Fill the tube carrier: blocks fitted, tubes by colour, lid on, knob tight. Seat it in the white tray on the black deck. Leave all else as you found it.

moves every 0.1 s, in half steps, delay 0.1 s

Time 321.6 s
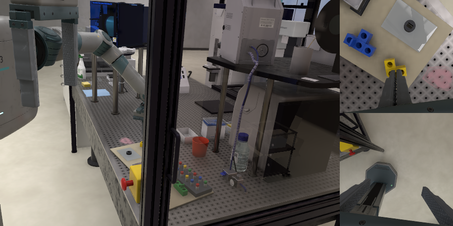C520 R450541378500600500486500401128e427494298 L478674612500600500403500523003e419546605

L499458498
L498422493
L499414475500490500500
L499432448500476500500
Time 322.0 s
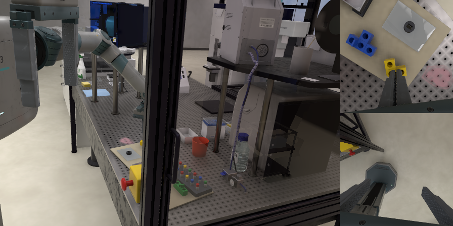C520 R450541378500600500486500401128e427494298 L479670612500600500403500523003e416545606

L502462409500458500500
L508484377500442500500
L512496349498430499500
L512500334498422499500
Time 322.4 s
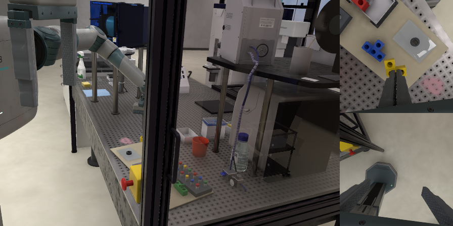C520 R450540378500600500486500401128e427494298 L479662601500600501400500506003e412542607

L509500331498420499500
L507500337498422499500e565520486
L504502359498434499500e565520484
L506506389498448499500e563512483
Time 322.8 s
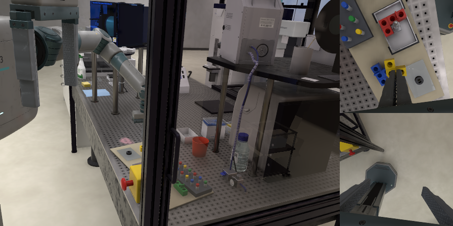C520 R450541378500600500486500401128e427494298 L481663576500600501406500465003e419545605

L502512430500466500500e546512487
L501514463
L498512485
hold
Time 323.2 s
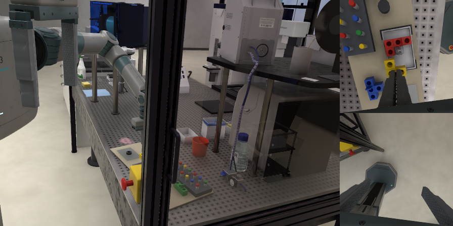C520 R450541377500600500486500401128e427494298 L482665562500600501417501445003e427547603

hold
hold
hold
hold
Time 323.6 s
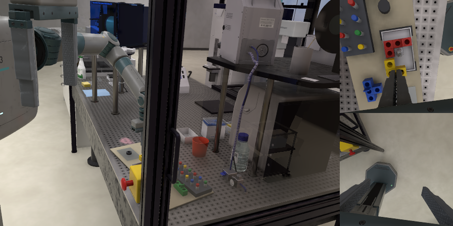C520 R450541378500600500486500401128e427494298 L482666562500600500417500444003e427547603

L497504497
L495510496
L495522496
L497530497
L497536497
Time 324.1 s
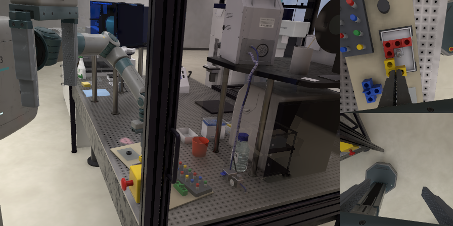C520 R450541378500600500486500401128e427494298 L481668561500600501417500444003e429548602

L497536497
L496526499
L498516499
hold
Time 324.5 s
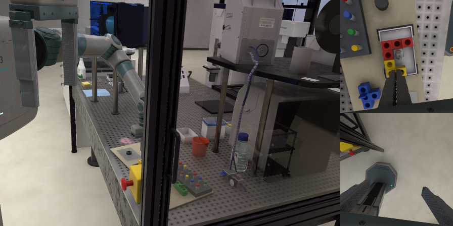C520 R450541378500600500486500401128e427494298 L481673561500600500417500444003e431550601

hold
hold
hold
L498500499498500499513
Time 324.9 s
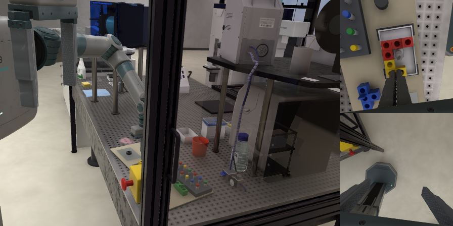C520 R450541377500600500486500401128e427494298 L481673561500600500417500444003e431550601

L498496499
L498480499
L498460499500502500500
L502456507500516500500
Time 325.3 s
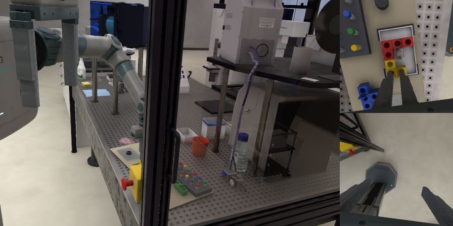C520 R450541378500600500486500401128e427494298 L482672561500600500417500444016e430549602

L507462517502534501500
L516476532500560500500
L522488544500582500506
L528498554500600500500
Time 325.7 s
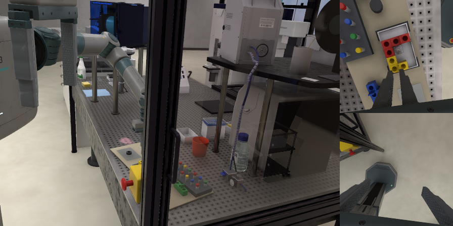C520 R450541377500600500486500401128e427494298 L483667564500600500408500461016e428548603

L532502560500612500500
L534502562502618499500
L534502562502620499500e511496497
L532502562501618498500e518494495
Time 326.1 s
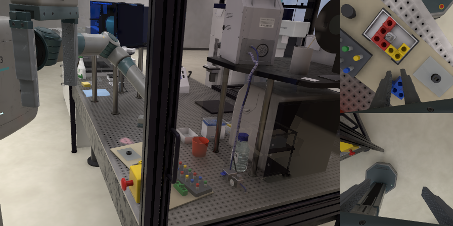C520 R450541378500600500486500401128e427494298 L489668575500600500404500527022e428548603

L531502557501610498500e516498494
L527506550501594498500
L520508539502574499500
L512506524502548501500
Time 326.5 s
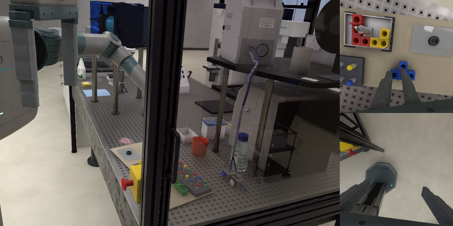C520 R450541378500600500486500401128e427494298 L493669583500600499431500572022e430547602

L505502512
L501500504500512500500
hold
L498498499
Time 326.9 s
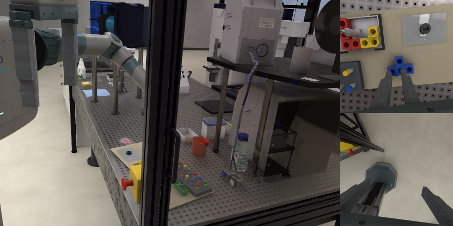C520 R450541378500600500486500401128e427494298 L494670585500600500439500580022e431548602

hold
L499500498
L499514498
L499530498
L499530498
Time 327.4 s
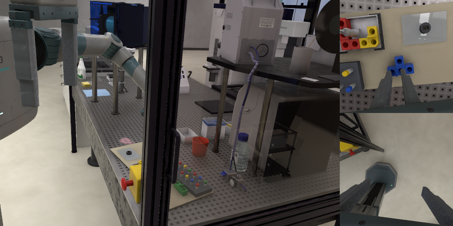C520 R450541378500600500486500401128e427494298 L495671585500600500440500580022e431548601

L498520499501500498478
hold
hold
hold
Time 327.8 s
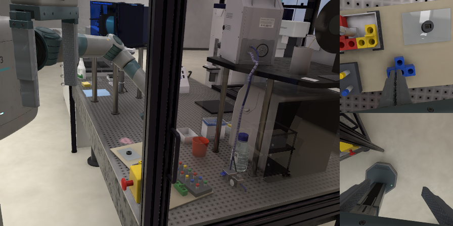C520 R450541378500600500486500401128e427494298 L495674585500600500440500580003e433549601

L498492499
L498458499
L497422497500496500500
L493414489500478500500
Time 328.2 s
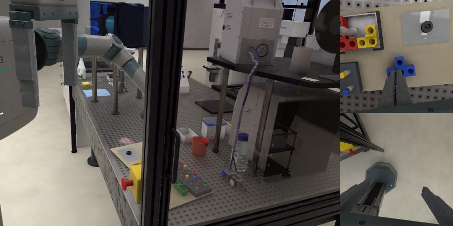C520 R450541378500600500486500401128e427494298 L495672585501600500440500580003e432549601

L487432481500456500500
L479456471499424502500
L476470462499398502500
L472478454499380502500
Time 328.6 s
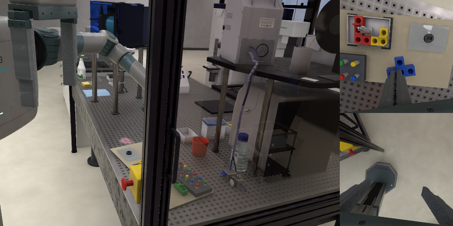C520 R450541378500600500486500401128e427494298 L492661582500600500417500556003e425546604

L471480452500370500500
L469480449500366500500
L467478450500364500500
L467478450498364499500
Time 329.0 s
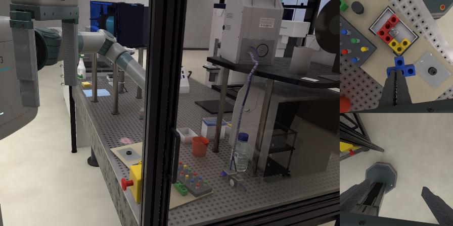C520 R450541378500600500486500401128e427494298 L488659574500600500401500489003e423545604

L467478449498364499500
L469480449498364499500
L469480449500364500500
L469480449500364500500
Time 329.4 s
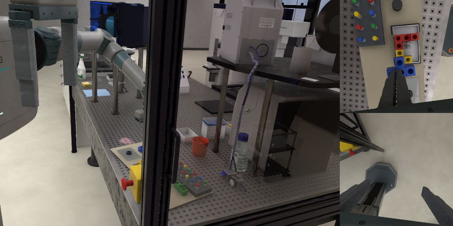C520 R450541378500600500486500401128e427494298 L484656568501600500427501432003e421545605

L467480450498364501500
L467480450498364499500
L467480450498364499500
L469482451498368499500
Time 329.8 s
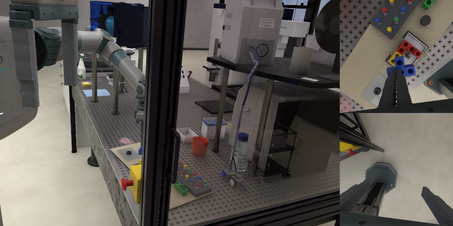C520 R450541378500600500486500401128e427494298 L479653560500600500491500400003e420544605

L473490457498384499500
L477506464498408501500e518502497
L486538477500440500500e533508493
L491570487500468500500e546514487
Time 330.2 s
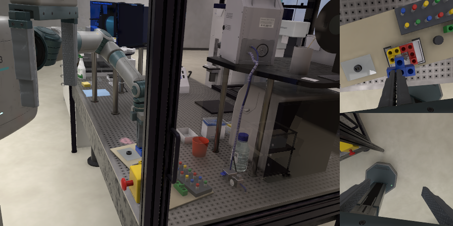C520 R450541378500600500486500401128e427494298 L475653554500600500548500413003e420545605

L495578494
L497566497
L498540499
hold
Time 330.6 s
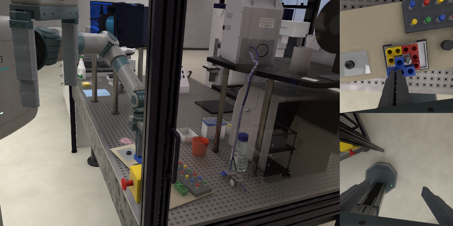C520 R450541378500600500486500401128e427493298 L475665553500600500556500417003e427547603

hold
hold
hold
hold
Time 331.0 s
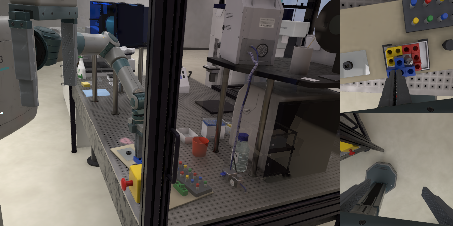C520 R450541378500600500486500401128e427493298 L475666553500600500556500417003e428548603

L499504498
L498510499
L496520499
L496530499
L496536499
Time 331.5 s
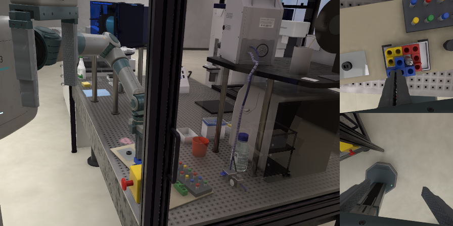C520 R450541378500600500486500401128e427493298 L475667553500600500556500417003e429548602

L498538499
L500526500
L498514499
L498504499
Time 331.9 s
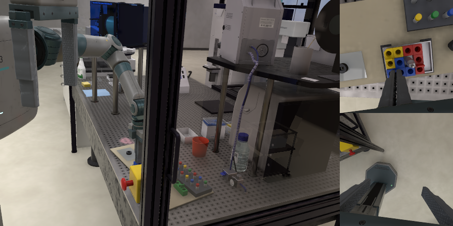C520 R450541378500600500486500401128e427493298 L475673553500600500556500417003e431550601

hold
hold
hold
L498500499500500500513
